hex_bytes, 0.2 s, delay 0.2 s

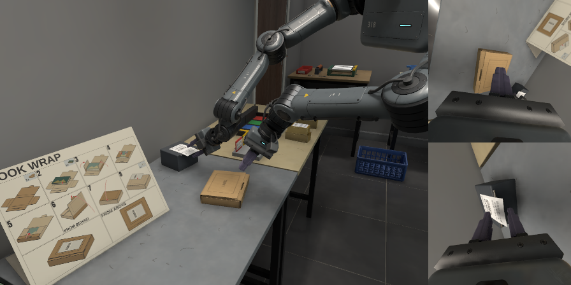R -95 502 1133, -62 59 52, 45 81 -38, 36. L 82 439 858, -53 84 9, -83 -54 14, 0. Base. Camera 1392, -1 38 92, 100 2 0

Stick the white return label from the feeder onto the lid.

7FF7F9812800800800FFF800800800800800800FF1800800800
